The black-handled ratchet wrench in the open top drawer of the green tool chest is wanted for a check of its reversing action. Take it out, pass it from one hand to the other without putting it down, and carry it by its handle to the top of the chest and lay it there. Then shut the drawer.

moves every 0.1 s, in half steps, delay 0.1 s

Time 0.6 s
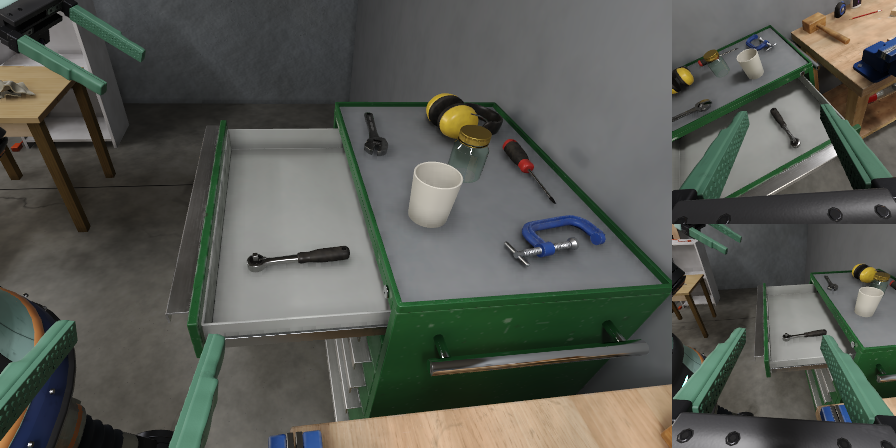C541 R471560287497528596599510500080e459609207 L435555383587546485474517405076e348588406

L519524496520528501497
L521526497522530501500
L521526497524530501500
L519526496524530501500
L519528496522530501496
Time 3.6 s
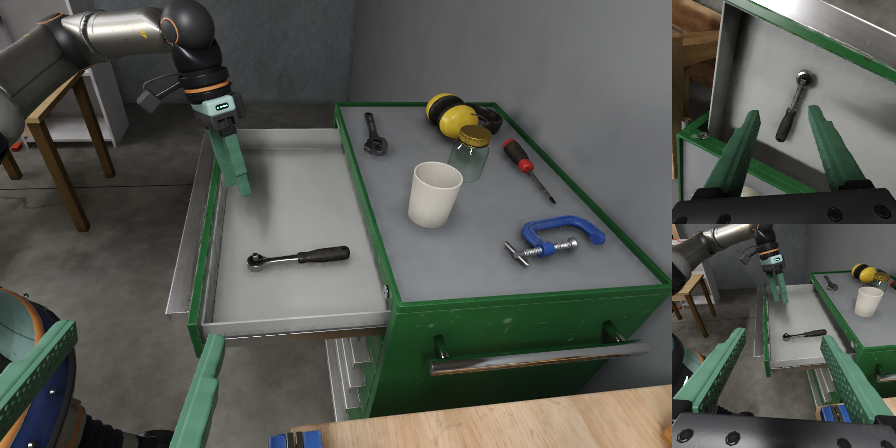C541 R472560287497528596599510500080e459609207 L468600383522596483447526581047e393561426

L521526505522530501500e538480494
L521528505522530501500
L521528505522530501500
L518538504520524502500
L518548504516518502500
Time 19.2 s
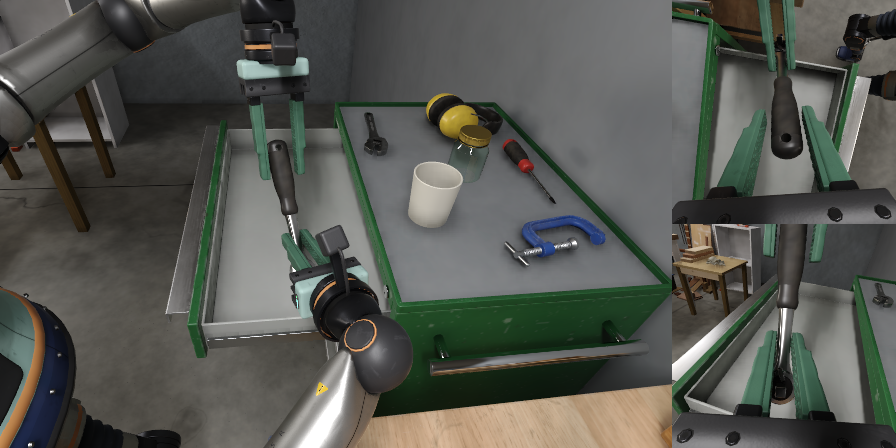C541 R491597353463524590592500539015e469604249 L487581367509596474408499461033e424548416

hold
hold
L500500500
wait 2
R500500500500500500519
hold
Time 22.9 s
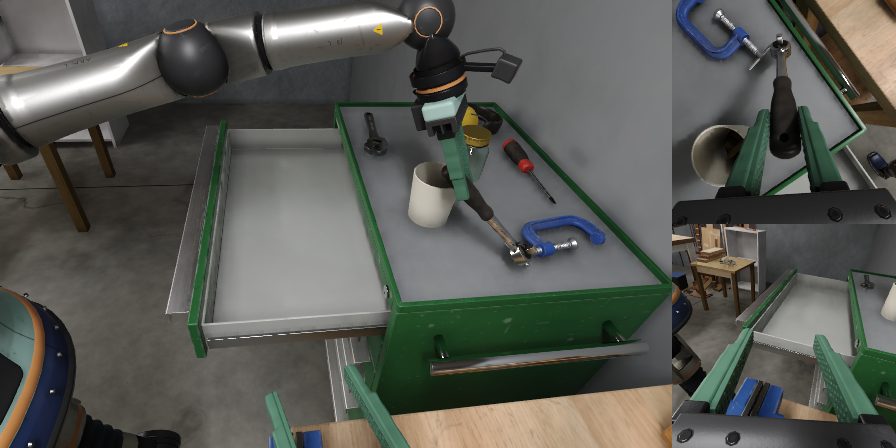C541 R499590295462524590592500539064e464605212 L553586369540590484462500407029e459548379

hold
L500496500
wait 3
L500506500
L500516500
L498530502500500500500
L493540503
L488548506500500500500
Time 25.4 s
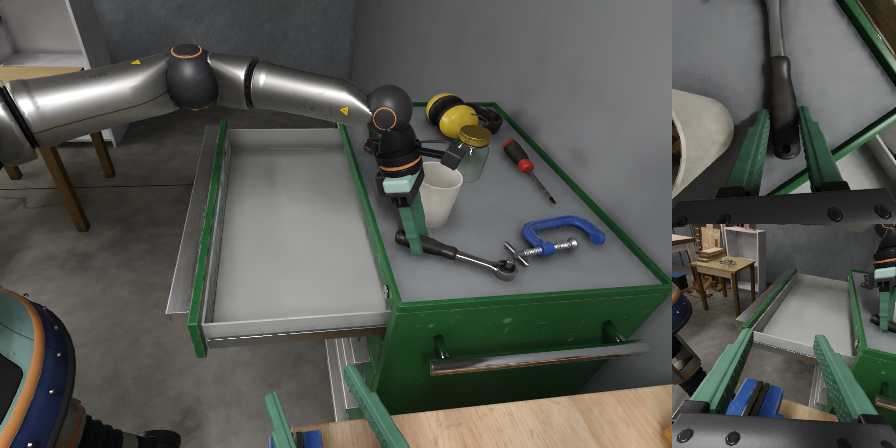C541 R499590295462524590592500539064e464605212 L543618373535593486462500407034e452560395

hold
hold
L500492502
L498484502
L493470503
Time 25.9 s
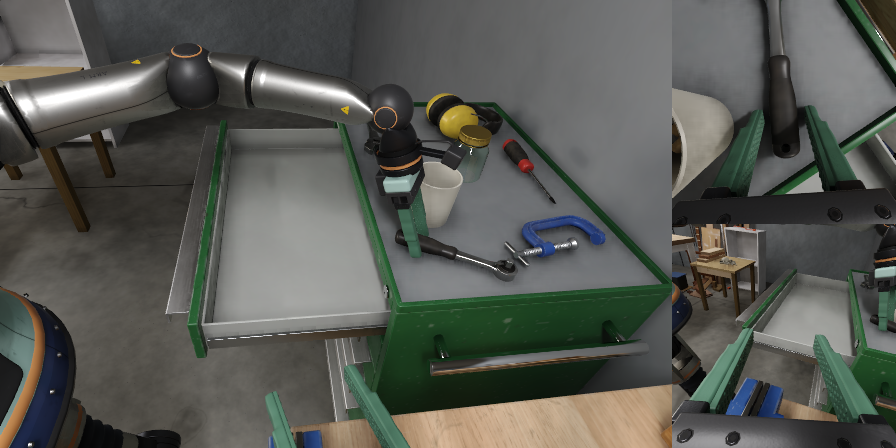C541 R499590295462524590592500539064e464605212 L543617373535593486462500407043e452560395

L489456504
L487436505
L486424507
L486424507
L487432505
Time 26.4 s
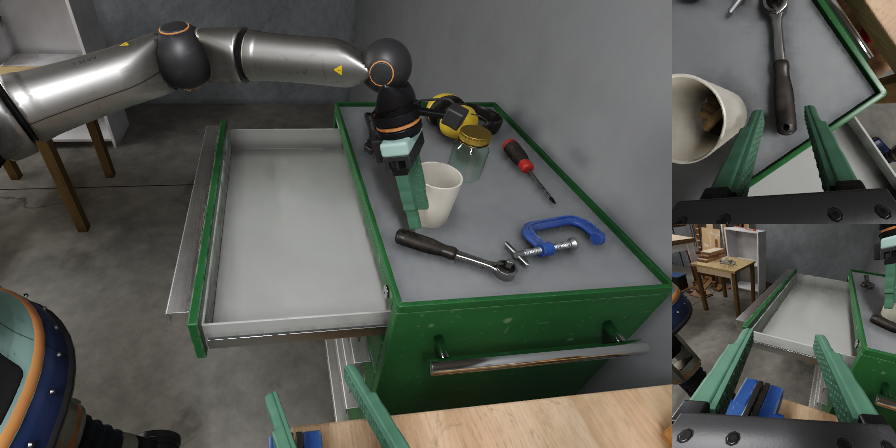C541 R499590295462524590592500539064e464605212 L540601374535593486462500407043e450554397

L491450502
L496470501
L498488502
hold
L500500500
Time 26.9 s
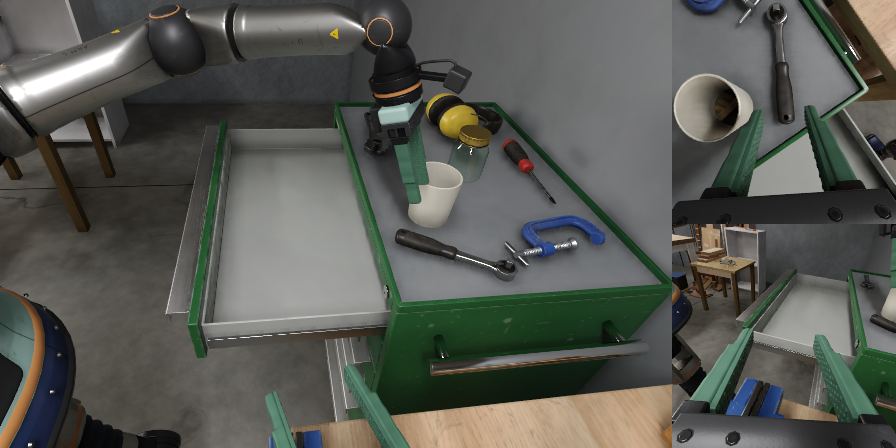C541 R499590295462524590592500539064e464605212 L538591375534593486462500407043e448549397

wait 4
L500502500
hold
hold
hold
L490502506500498500496
L477506513500496500493
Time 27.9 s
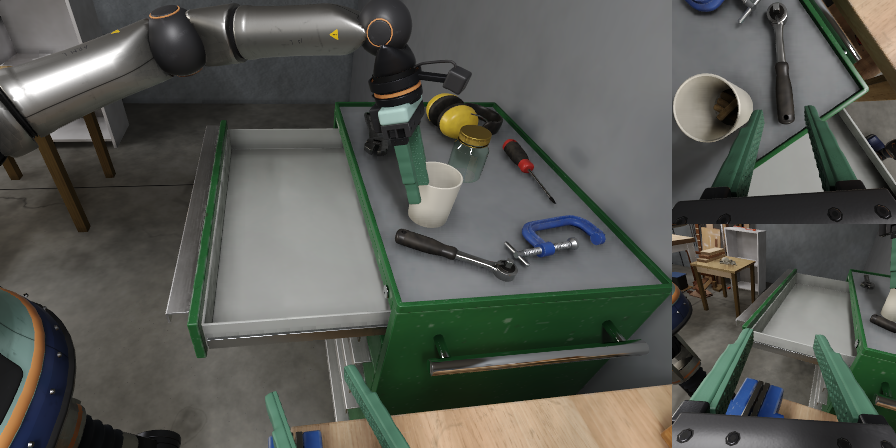C541 R499590295462524590592500539064e464605212 L538591375535593486462500407043e448549397

L455510525500494502500
L435514534499492504496
L418516545501490504500
L409518549501490504496e420508562
L407520551499488506500e418510555
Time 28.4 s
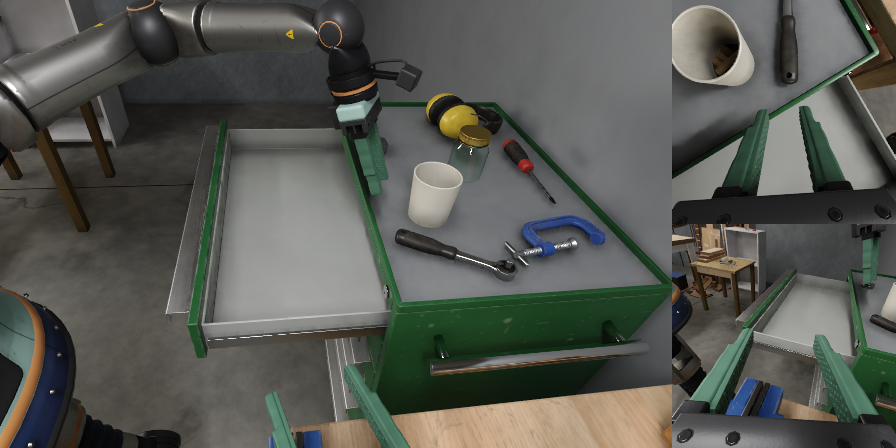C541 R499590295462524590592500539064e464605212 L522595384534593489470500405028e436550409

L407520551499488506496e418514547
L406520553501488506500
L404520552501488506496
L405520550501488506500
L407518551501488506496
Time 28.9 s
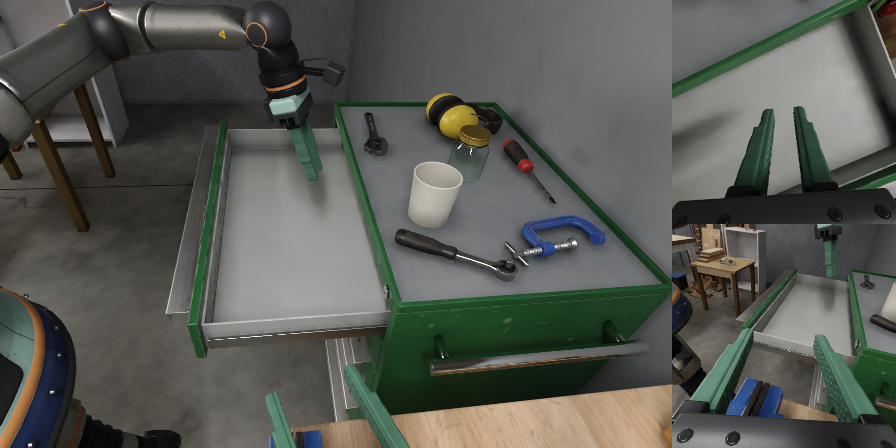C541 R499590295462524590592500539064e464605212 L495600398531595493481499402020e412555422

L408518551499488506500
L406520553499488504496
L407520551501488504500
L407520551501488506497
L407518551501488506500
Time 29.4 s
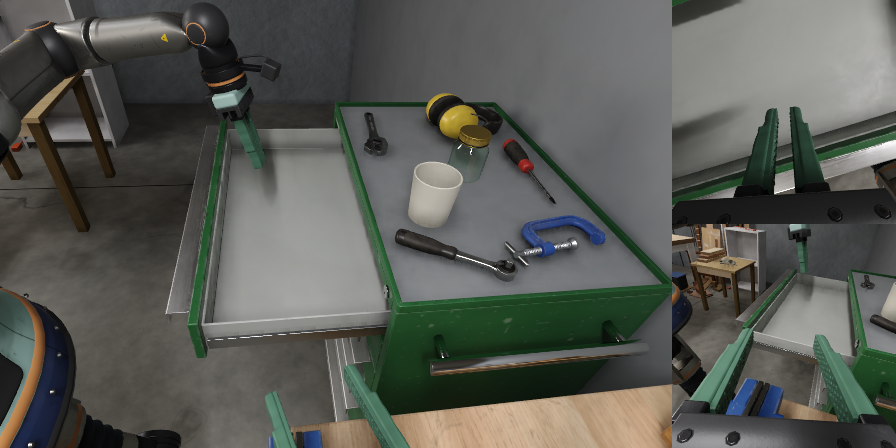C541 R499590295462524590592500539064e464605212 L469605412528596497493499400008e386565425

L406520553501488506500
L406520553501488506500e424542475
L408518551501488504492
L410518552501488504500
L408522551501488506500
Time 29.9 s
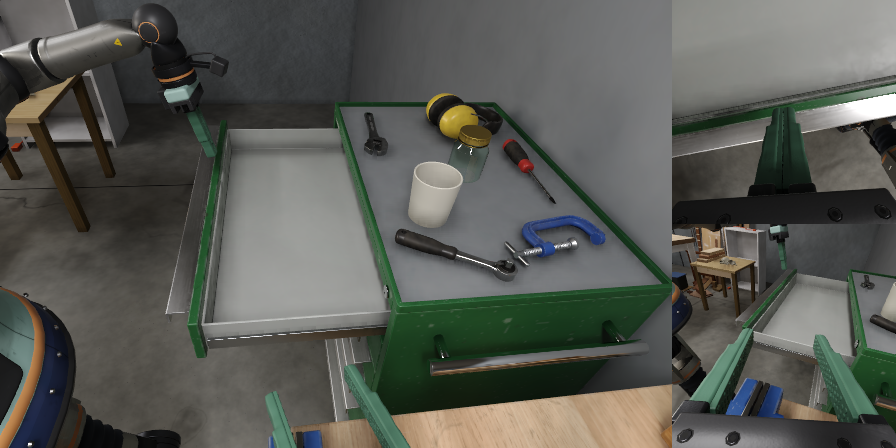C541 R499590295462524590592500539064e464605212 L443611427525597501505499400000e363575419

L418526547501490504500
L432534540501492504500e454520467
L453546528501494504500e469518475
L476558517500496502500e478514481
L492560506e487508487
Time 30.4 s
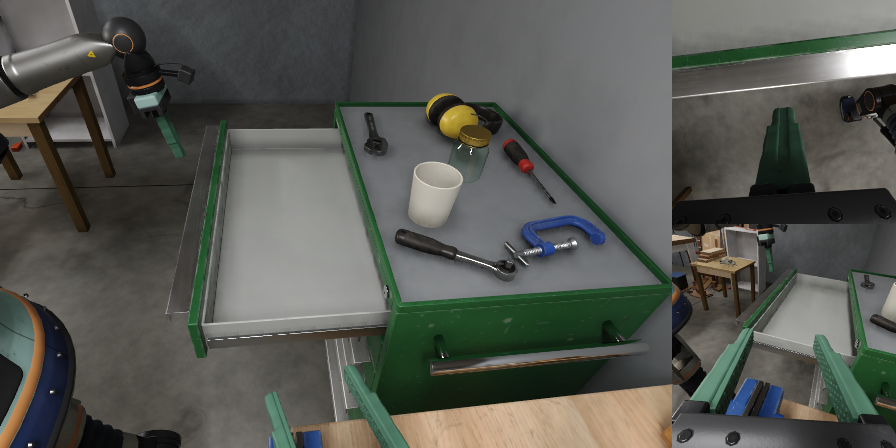C541 R499590295462524590592500539064e464605212 L425621437521598502512500401000e349581410

L500556502500498500500e494506492
L502542500e495504495
L502526500e498504498
L502510500
hold
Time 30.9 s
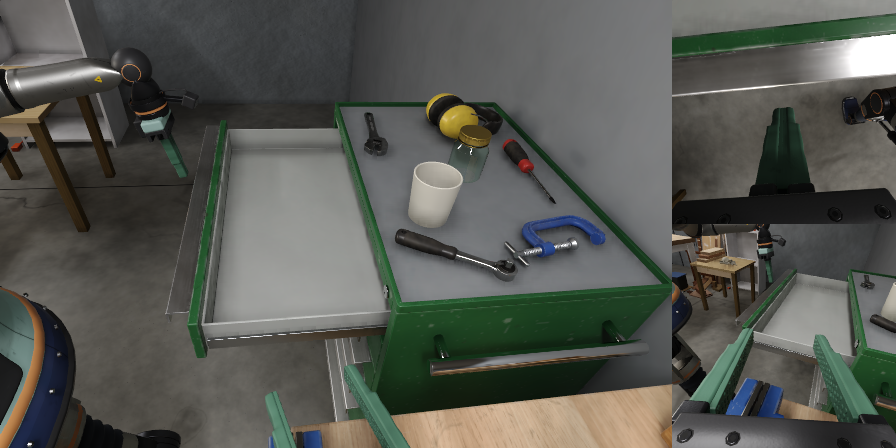C541 R499590295462524590592500539064e464605212 L424632438521598503514500401000e347583408

hold
L506500499
L512500501
L524500503
L536500506502500498500
L554500506505500497500
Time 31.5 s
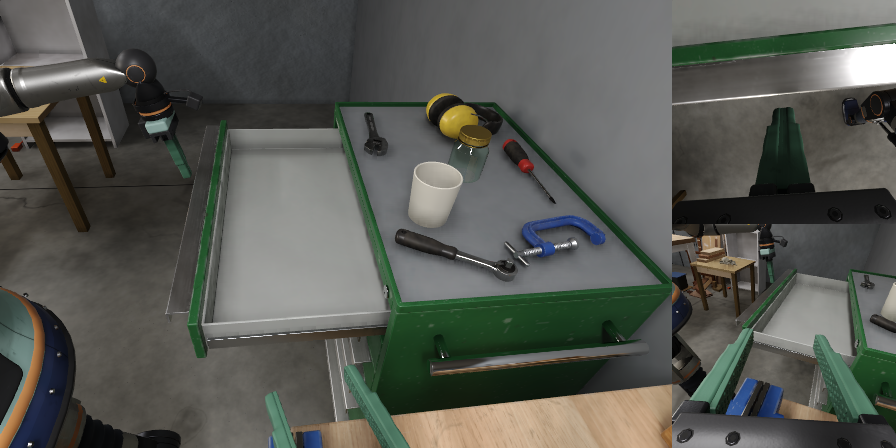C541 R499590295462524590592500539064e464605212 L427632438521598503514500401000e349582409

L568500507505500497500e548488533
L590500512506502493500e563484539
L598500512508502494500e565478537
L597500514508500492500e570474534
L595500513508500492500e571468530
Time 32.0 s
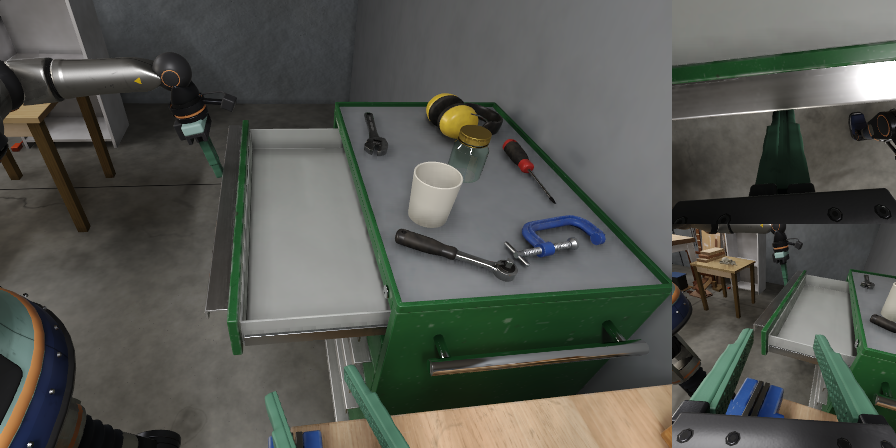C541 R499590295462524590592500539064e464605212 L447632441524597508513505401000e363577419

L593500513508500492500
L595500513508500492500
L593500513510500492500
L595500515510500494500
L593500515508502494500
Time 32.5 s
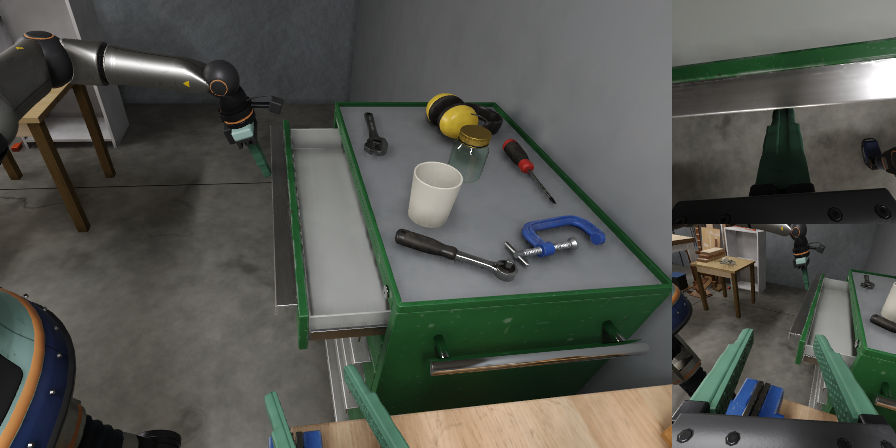C541 R499590295462524590592500539064e464605212 L473633444530594515514511402000e384568425

L587500514508502494500
L575500511508500494500
L563500510506500493500
L550500507505500495500
L538500506505500497500
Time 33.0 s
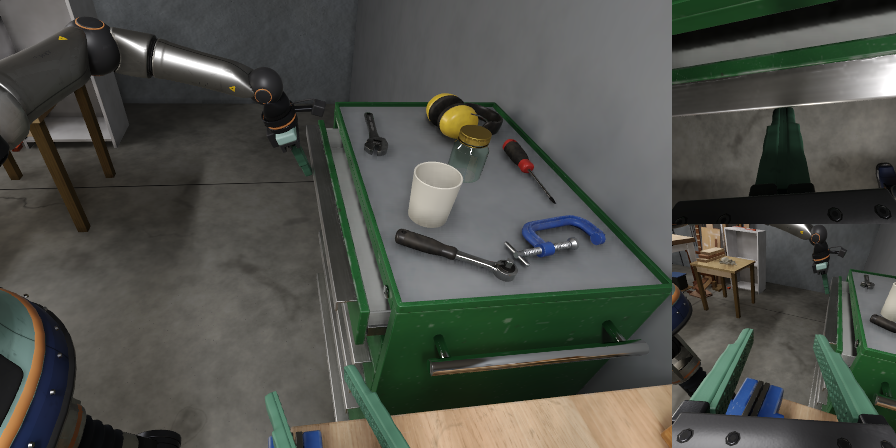C541 R499590295462524590592500539064e464605212 L495633447536591521513517402000e404562425

L530500505
L526500504502502498500
L518500504
L510500502500500498500
hold
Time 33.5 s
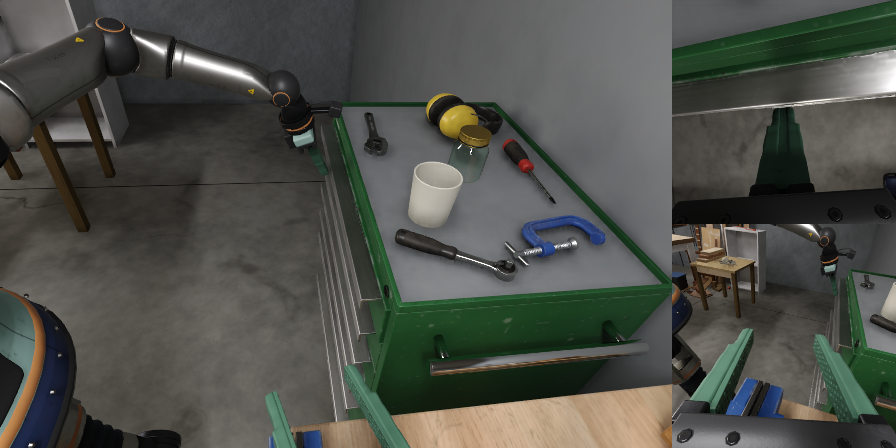C541 R499590295462524590592500539064e464605212 L503633449537590523513519403000e412561423

hold
hold
hold
L492500500500500500510
L484498498500500500531
L471488493e470492507
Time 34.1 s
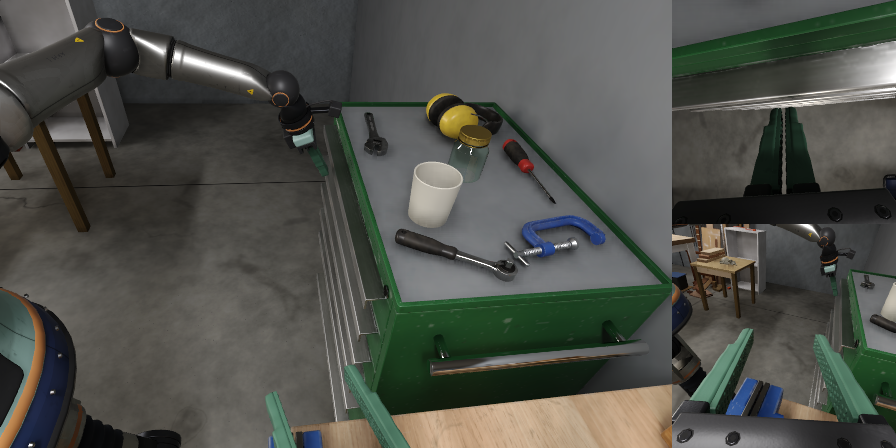C541 R499590295462524590592500539064e464605212 L502633449538590523513519403007e412561423

L457476490500500500540
L444462485500500500535
L438452484
L442448485
L448452486
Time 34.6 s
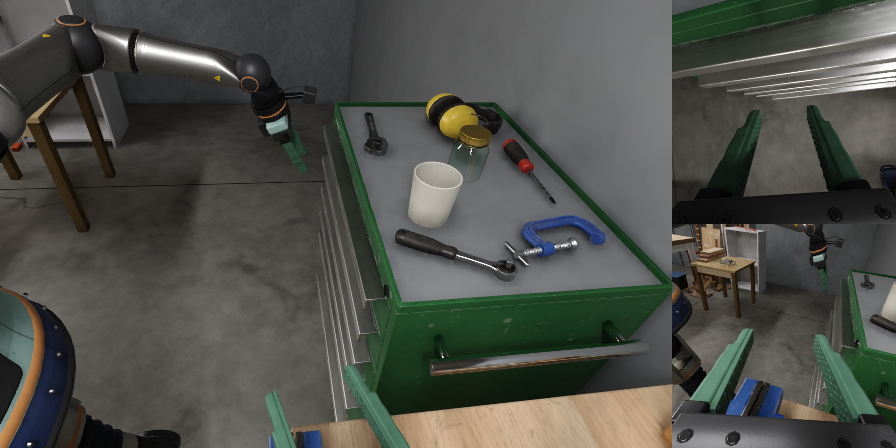C541 R499590295462524590592500539064e464605212 L489623445538589523514520403052e397562425

L463466490
L479480495
L490492498
hold
L500500500
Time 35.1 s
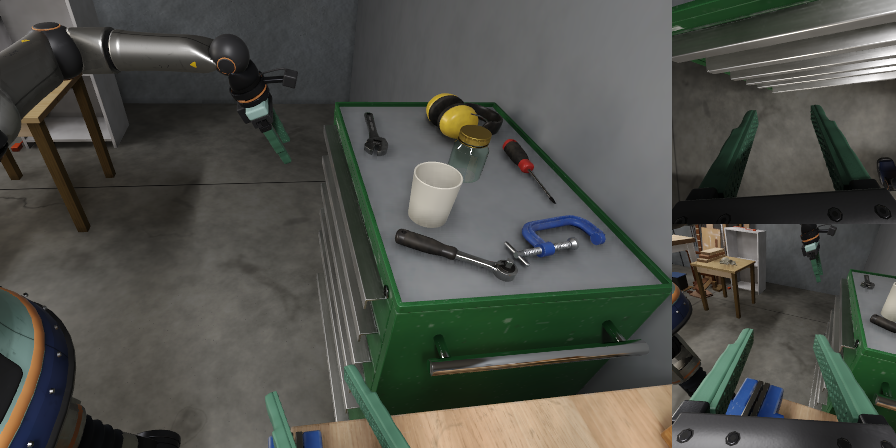C541 R499590295462524590592500539064e464605212 L481616443538590523514520403056e387565425

hold
hold
hold
hold
hold
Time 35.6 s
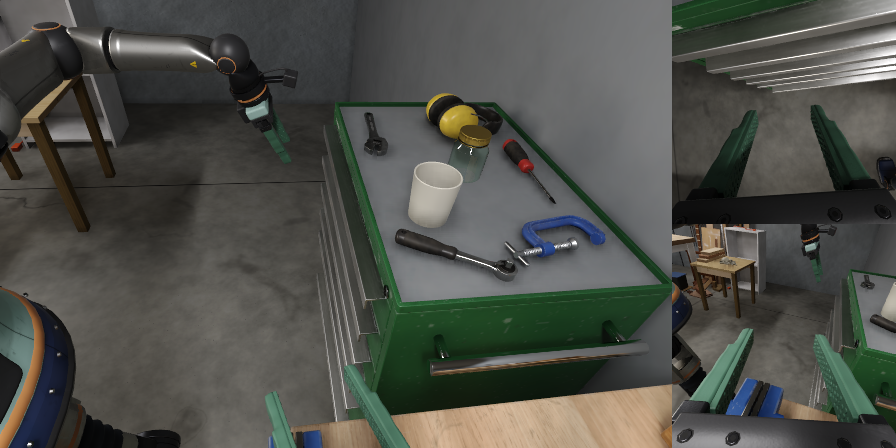C541 R499590295462524590592500539064e464605212 L481616443538590523513519403056e387565426

hold
hold
hold
hold
hold
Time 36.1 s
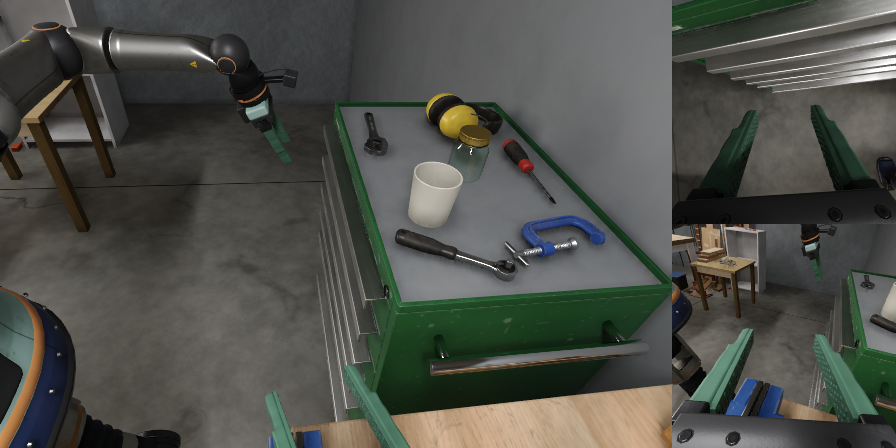C541 R499590295462524590592500539064e464605212 L481616443538590523514519403056e387565426

done
